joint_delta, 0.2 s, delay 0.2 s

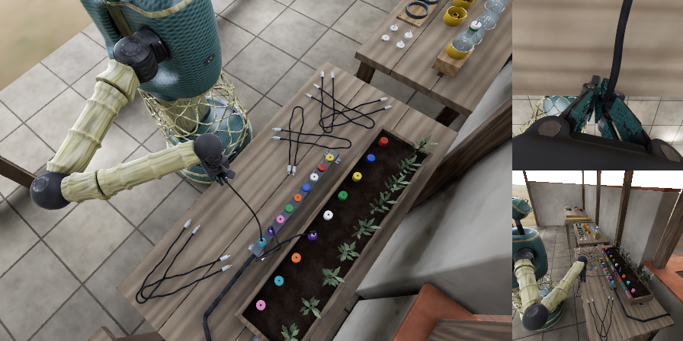R joints 82 78 101 133 90 93 74, 520 -356 53, 1 0 -100, -33 -94 0, 4. Torso joints 522. Camera 931 -605 1100, -28 30 -91, 81 59 -5

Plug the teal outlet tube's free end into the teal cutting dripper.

R526489558486559560494496 T501
